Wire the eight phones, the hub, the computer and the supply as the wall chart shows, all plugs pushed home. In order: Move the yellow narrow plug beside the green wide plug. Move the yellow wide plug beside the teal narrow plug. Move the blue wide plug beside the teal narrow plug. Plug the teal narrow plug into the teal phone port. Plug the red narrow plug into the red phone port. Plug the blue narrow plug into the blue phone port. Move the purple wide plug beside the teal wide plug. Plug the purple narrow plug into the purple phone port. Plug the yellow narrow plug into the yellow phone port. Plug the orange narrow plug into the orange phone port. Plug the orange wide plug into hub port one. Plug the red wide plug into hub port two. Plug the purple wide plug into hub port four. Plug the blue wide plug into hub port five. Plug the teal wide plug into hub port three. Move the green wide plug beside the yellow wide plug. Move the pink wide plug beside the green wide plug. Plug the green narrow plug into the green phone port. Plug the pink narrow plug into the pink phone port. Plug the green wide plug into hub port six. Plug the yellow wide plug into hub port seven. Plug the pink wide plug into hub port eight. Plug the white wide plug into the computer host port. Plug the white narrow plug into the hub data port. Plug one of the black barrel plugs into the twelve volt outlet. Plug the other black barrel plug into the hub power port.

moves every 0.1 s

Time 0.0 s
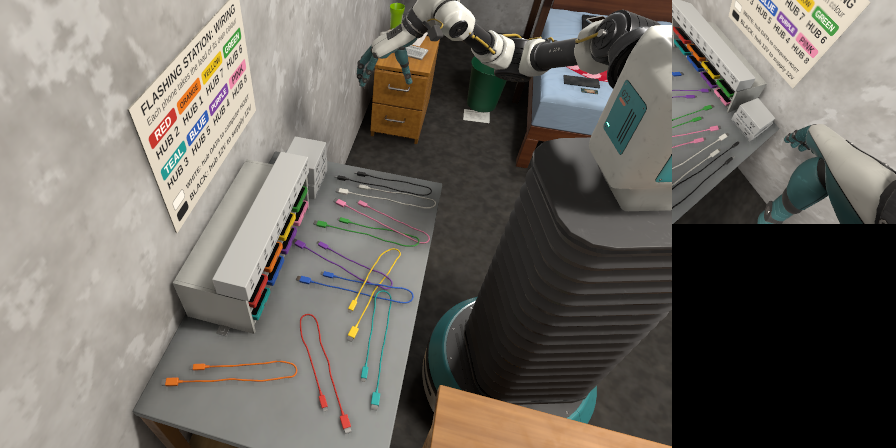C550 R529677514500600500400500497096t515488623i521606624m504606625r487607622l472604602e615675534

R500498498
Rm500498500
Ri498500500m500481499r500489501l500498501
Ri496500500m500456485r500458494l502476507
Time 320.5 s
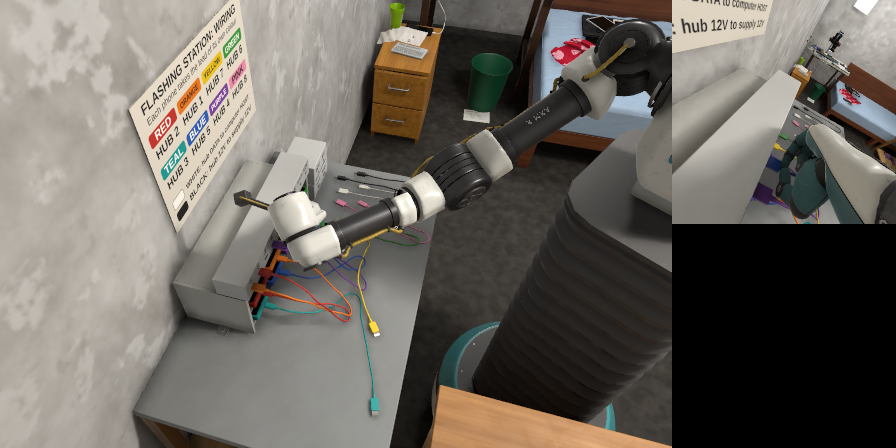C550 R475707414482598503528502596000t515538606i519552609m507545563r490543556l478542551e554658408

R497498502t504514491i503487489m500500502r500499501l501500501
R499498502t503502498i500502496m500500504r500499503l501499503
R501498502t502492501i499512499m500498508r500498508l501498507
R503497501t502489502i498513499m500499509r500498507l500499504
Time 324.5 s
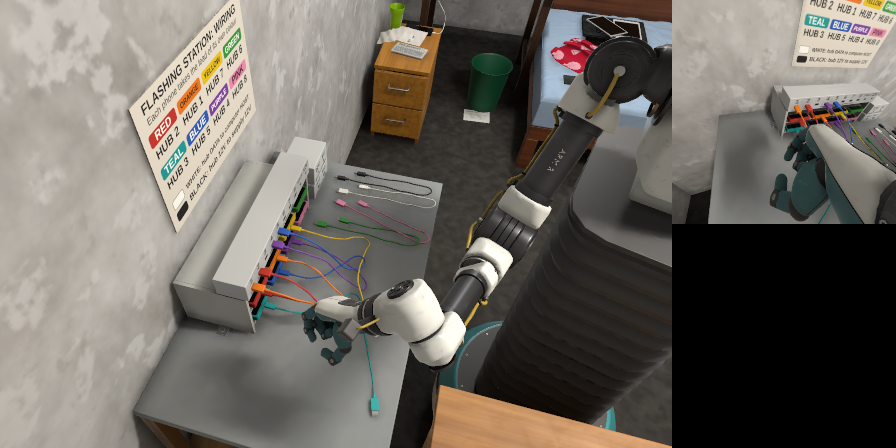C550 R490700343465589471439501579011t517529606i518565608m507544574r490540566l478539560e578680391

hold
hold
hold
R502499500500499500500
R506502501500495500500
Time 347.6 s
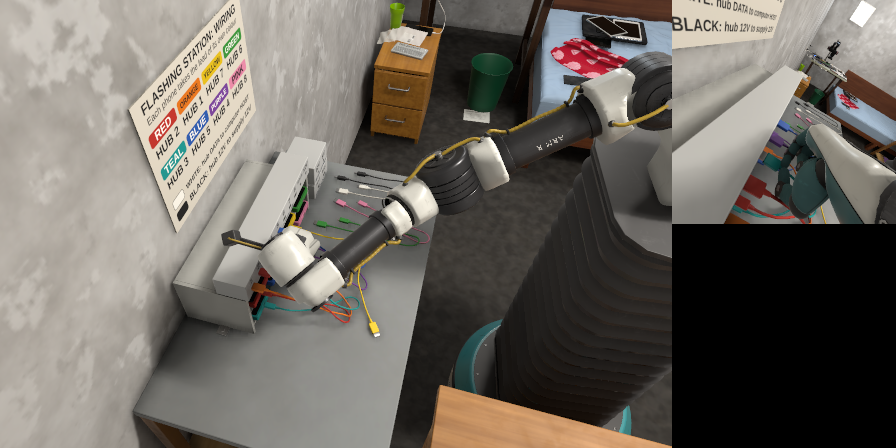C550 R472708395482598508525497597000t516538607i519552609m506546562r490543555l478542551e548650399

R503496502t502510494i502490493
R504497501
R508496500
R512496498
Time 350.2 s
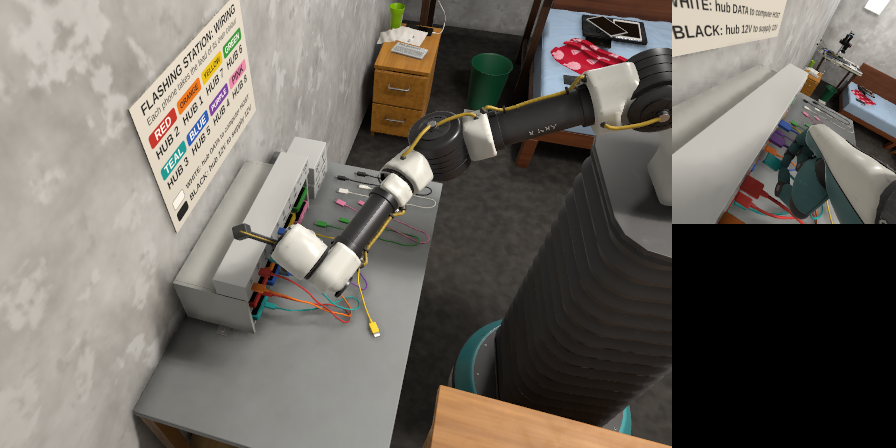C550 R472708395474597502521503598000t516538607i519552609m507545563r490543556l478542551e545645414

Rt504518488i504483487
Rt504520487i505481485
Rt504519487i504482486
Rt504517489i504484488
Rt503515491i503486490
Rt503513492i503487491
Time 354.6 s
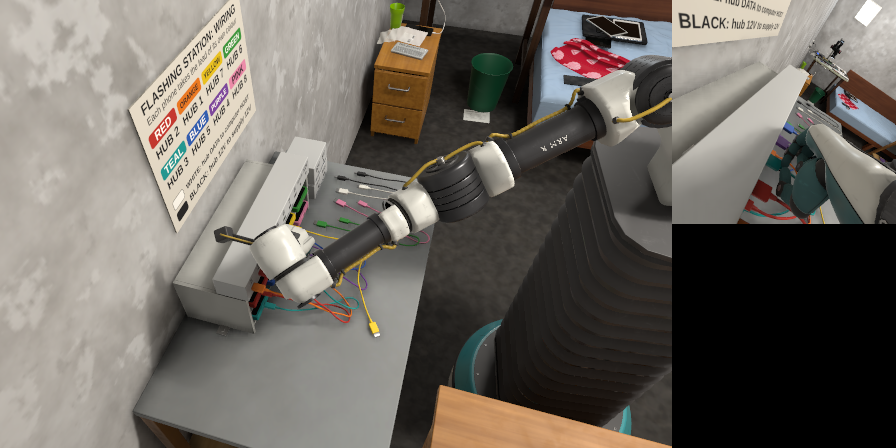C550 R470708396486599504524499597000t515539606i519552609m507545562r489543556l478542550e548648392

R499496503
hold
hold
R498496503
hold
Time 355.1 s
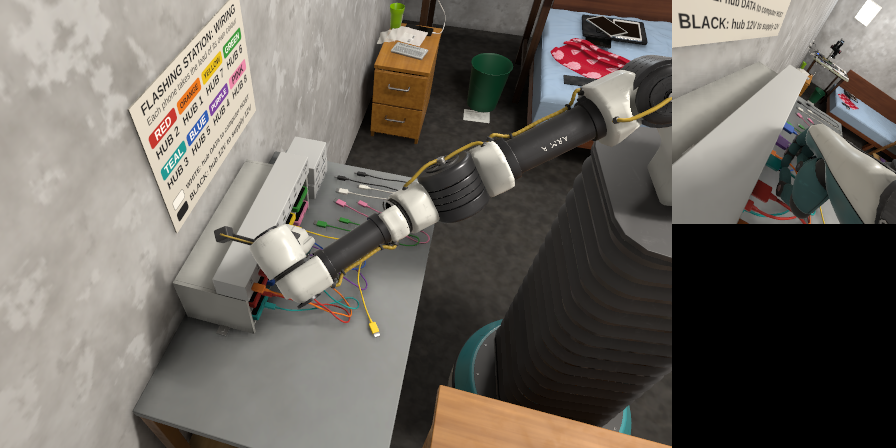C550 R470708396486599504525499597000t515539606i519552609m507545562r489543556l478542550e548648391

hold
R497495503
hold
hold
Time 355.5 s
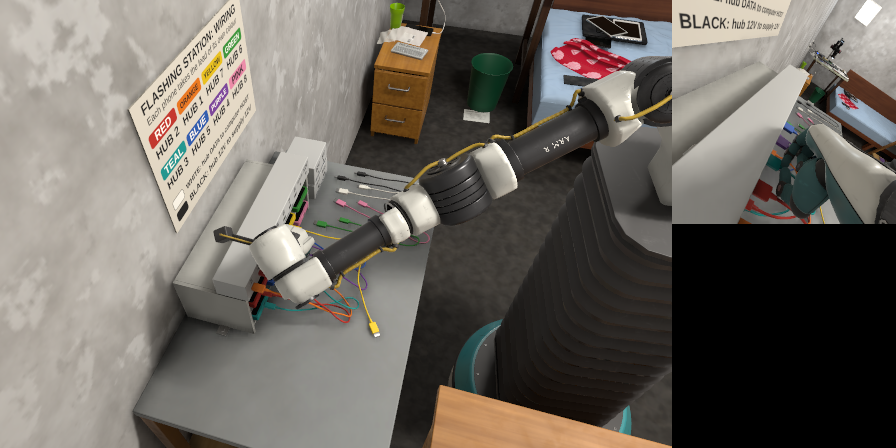C550 R470708396486599504525499597000t515539606i519552609m507545562r489543556l478542550e548647389

hold
R499496503t505517488i504483486m500500501r500500501l500500501
R501496503t504507495i502494493m500499505r500499502l501498502
R503496503t502495500i499507498m500499509r500499505l501498506
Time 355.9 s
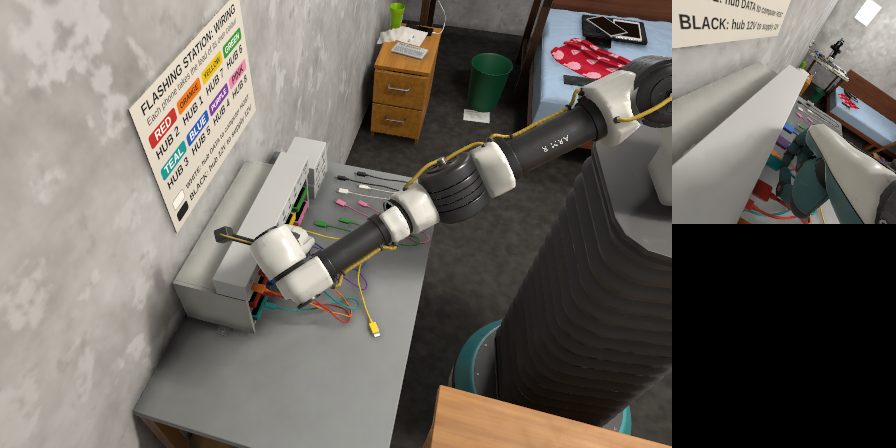C550 R470708396486599504524499597000t516539606i519553608m507545564r490543557l478541551e548648392

R504496502t502490501i498512499r500498505
R506496502t501488502i498513501m500500506
R508496500t501490501i498511501m500500502r500500502l500500502
R509493500i499508501m500500502r500500502
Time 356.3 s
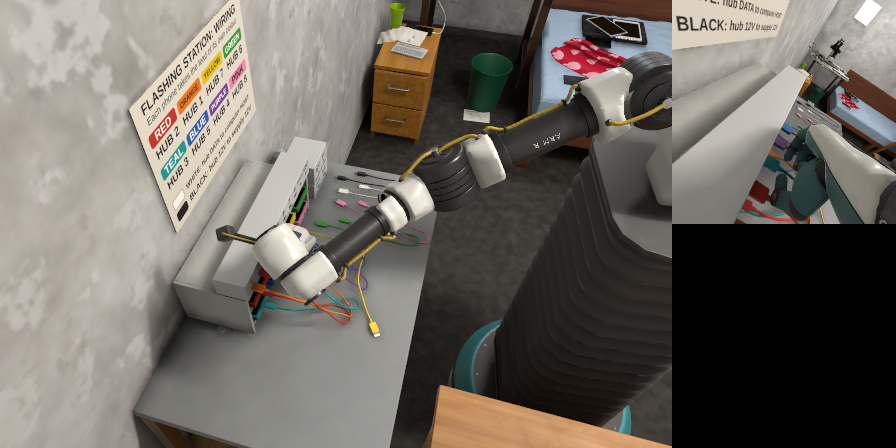C550 R471707396485599505524499597012t517528607i517566608m507544573r490541562l478540557e547649400

R511488499500500501500t501497500i499504500l500500502
R514483498502498502500t500501500i500498500r500500502
R518482496503495502500t499503500i500496500r500500502l501500501
R522483494504493501500l501500501
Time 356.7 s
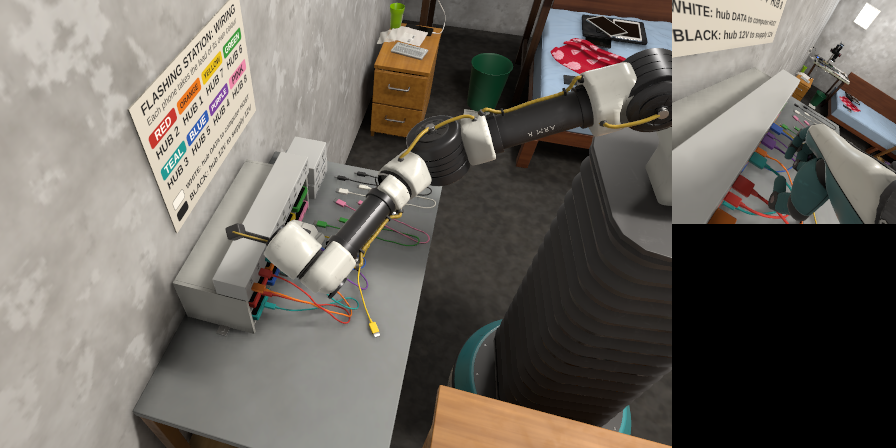C550 R475702394482598507521497598014t518527607i517567608m507544574r490541565l478540559e544643413

R527486490506490500500i500498500r500499501
R531489486507487499500
R531492485507486498500r500499501
R527494487506488498500
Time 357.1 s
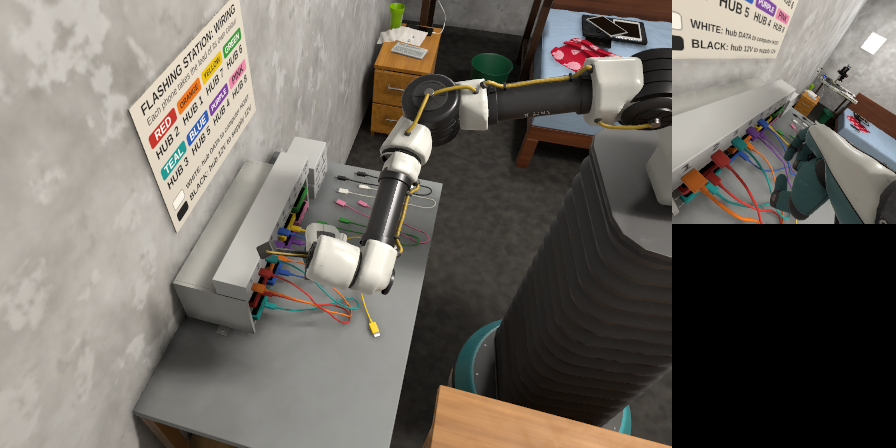C550 R486699389481597513504488599011t517529607i517565608m507544574r490540566l479540559e540628419

R520496490505491499500
R514496494503494499500
R508497498501497499500
hold
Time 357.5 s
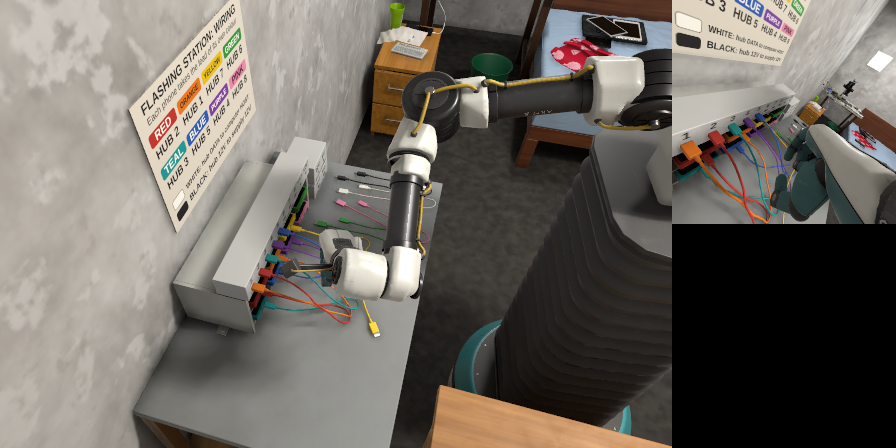C550 R492698386480597516494482598011t517528607i517565608m507544574r490540566l479540559e540628419

hold
hold
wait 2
R501498501
hold
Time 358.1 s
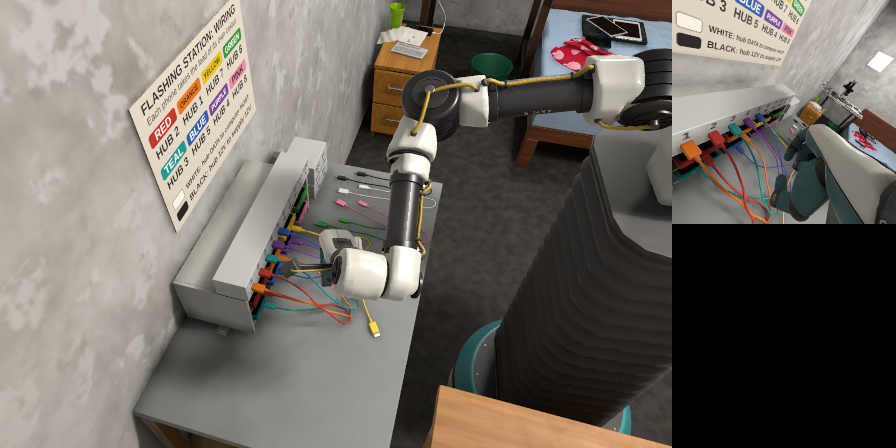C550 R492698386481597516494483598011t517528607i517565608m507544574r490540566l479540559e540628419

hold
hold
B500500498
B500500489
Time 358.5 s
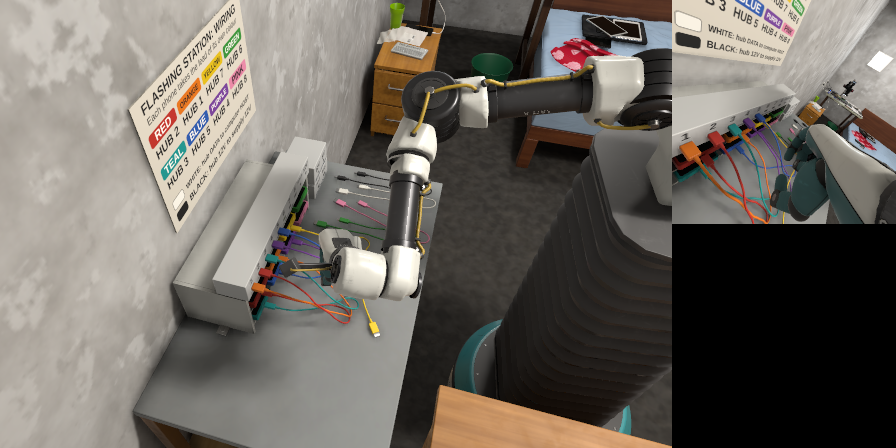C550 R492698387481597516495483598011t517528607i517565608m507544574r490540566l479540559e541628420

B500500475
B500500459
B500500446
B500500437
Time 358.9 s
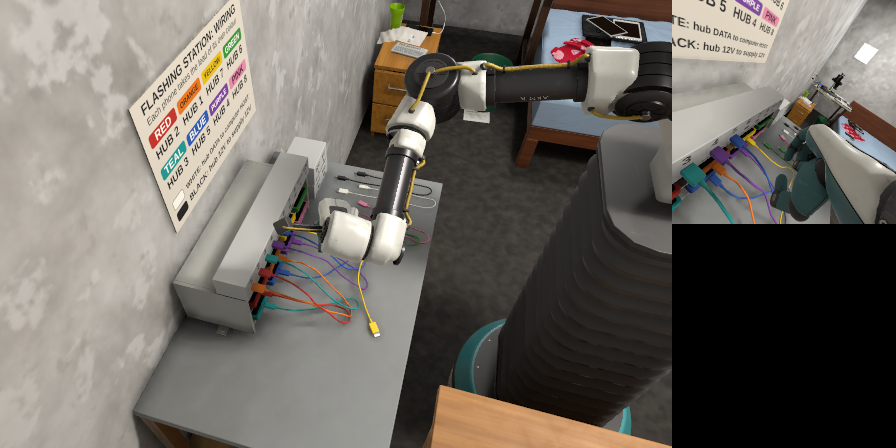C550 R491698411483597519508483598011t517528607i517565608m507544574r490540566l479540559e543628434

R502497501 B500500433
B500500432
B500500436
B500500443
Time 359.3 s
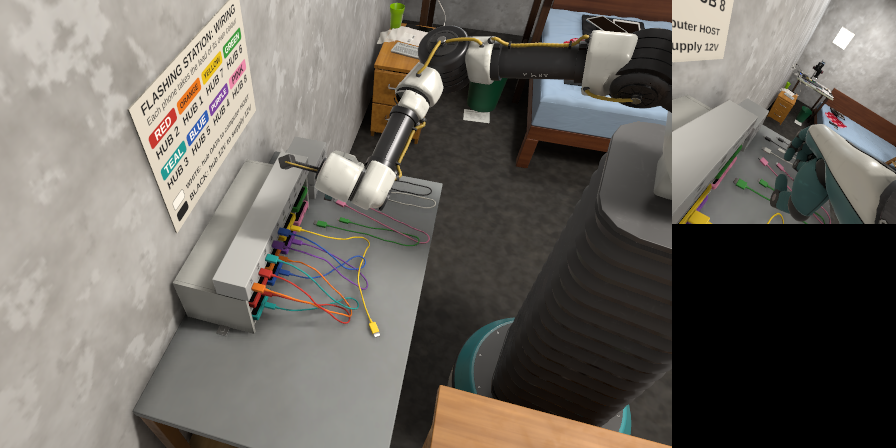C550 R495698442487597521525483595011t517528607i517565608m507544574r490540566l479540559e552629458

B500500456
B500500470
B500500486
hold
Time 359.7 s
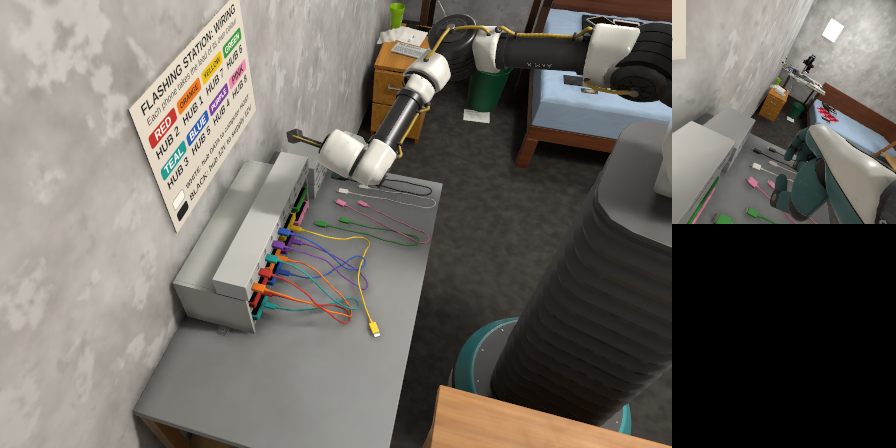C550 R500698458489597522534483592011t517528607i517565608m507544574r490540566l479540559e558629469

hold
hold
hold
hold
R500507501499500503500
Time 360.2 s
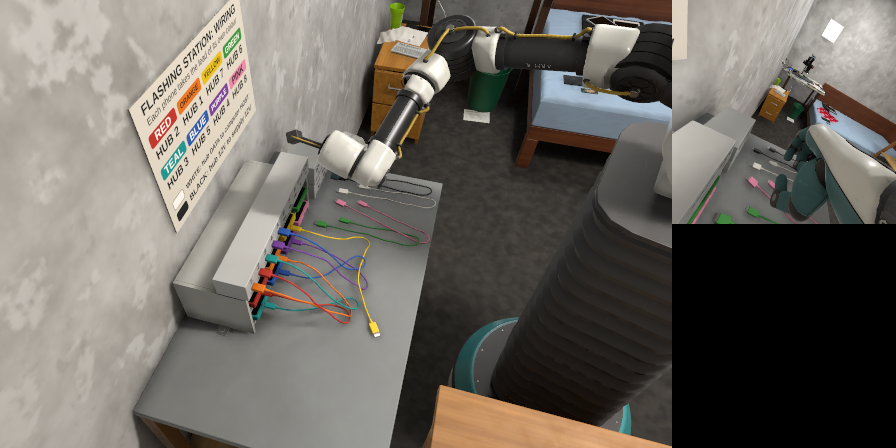C550 R500698458489597522534483592011t517528607i517565608m507544574r490540566l479540559e558629469

R496518502497500506500
R494533501496499510500
R493543499496498513500
R496550495496497514500
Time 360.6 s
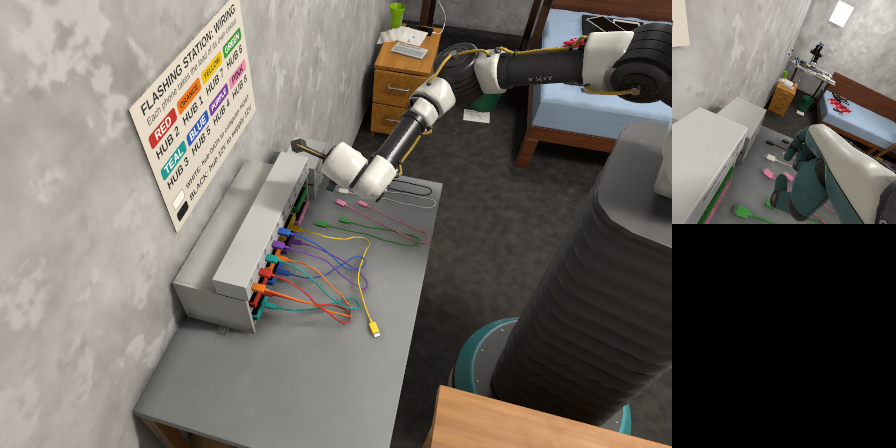C550 R497711458477596517535492593011t517528607i517565608m507544574r490540566l479540559e565646468

R499549490497495513500
R503544485499494511500
R505537483500494509500
R505526485500496507500
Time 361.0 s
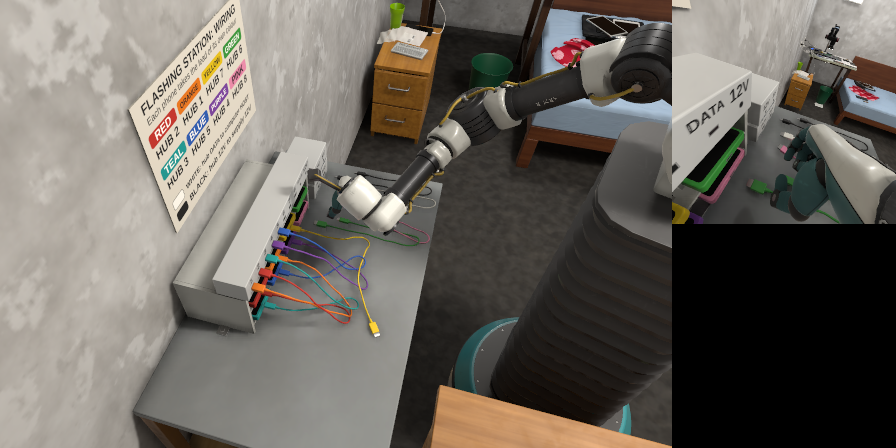C550 R496730453462591513529499596011t517528607i517565608m507544574r490540566l479540559e575666460

R504516489500497504500
R502507494500498502500
R501502498
hold
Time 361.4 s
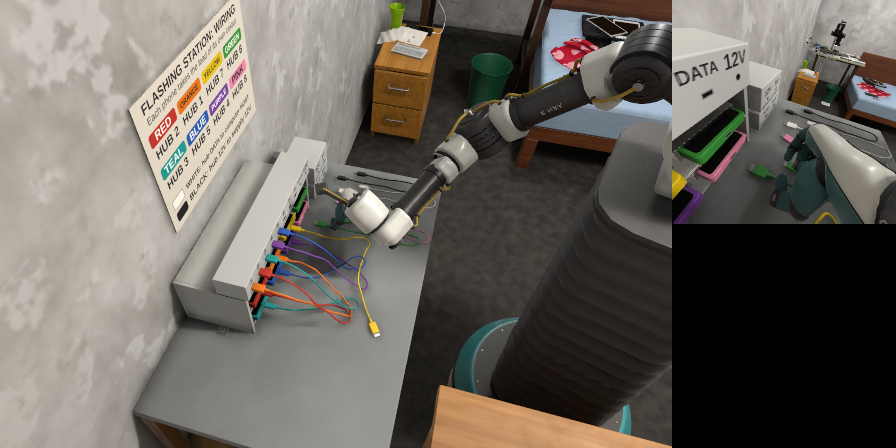C550 R497735450458590511526500597011t517528607i517565608m507544574r490540566l479540559e578671457

hold
hold
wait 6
R500498500
hold
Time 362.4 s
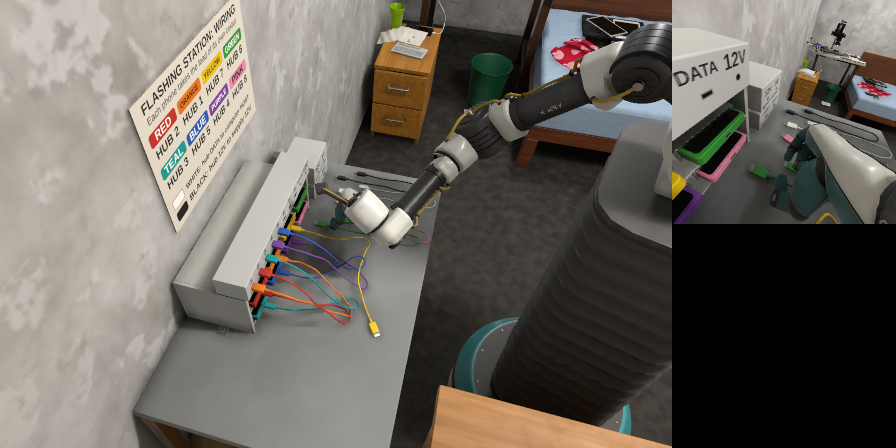C550 R497735451458590511526500597011t517528607i517565608m507544574r490540566l479540559e578671457

hold
hold
R494505500
R487511501500501501500
R484516501
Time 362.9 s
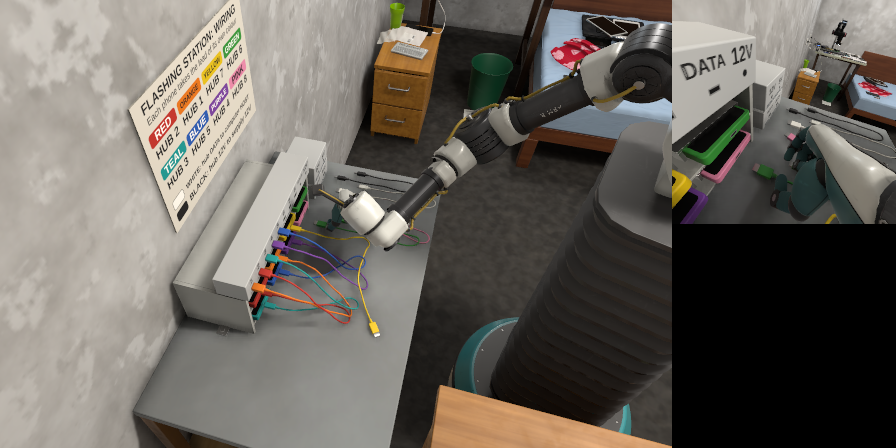C550 R494737451458590511527500596011t517528607i517565608m507544574r490540566l479540559e578672453

R485518501
R491515500
R497511500
R500505500
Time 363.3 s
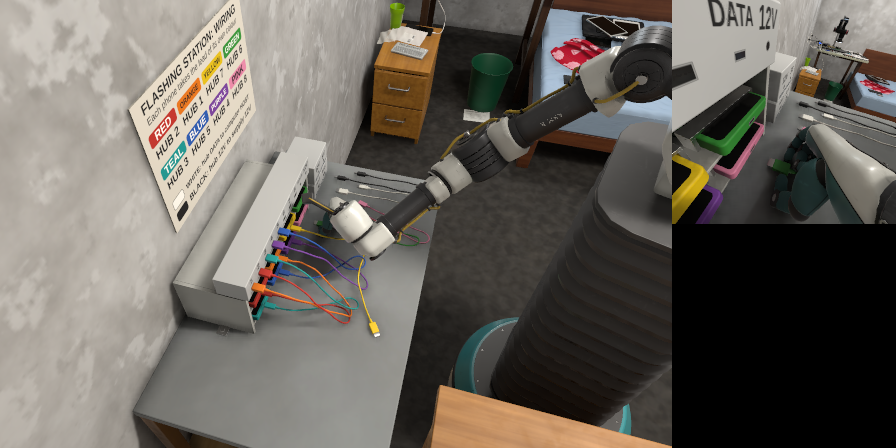C550 R489744452458590512527500596011t517528607i517565608m507544574r490540566l479540559e576674443

hold
hold
R501502499500501500500r501501500
R501502499499501499500
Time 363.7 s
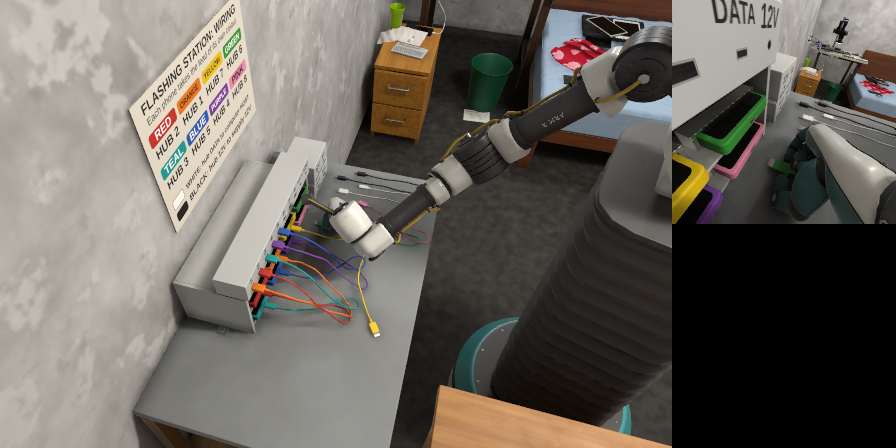C550 R489744452458590512527499596011t517528607i517565608m507544574r490540566l479540559e575674441

R501502499499500498500
R502502499499500498500
R502501499498500498500
R502501500498500498500
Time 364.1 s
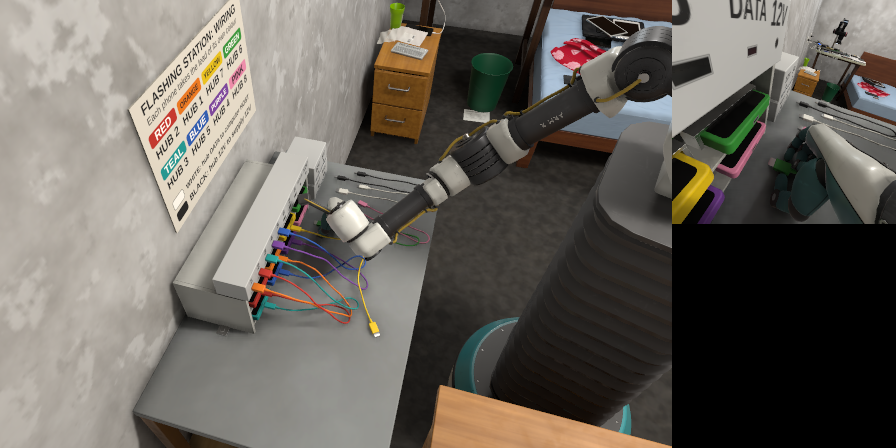C550 R489744452461591512527499596011t517529607i517565608m507544574r490540566l479540559e574674440

R502501500499500498500
R502501499499500498500r499500500
R502501499499500497500
R502500499499500497500
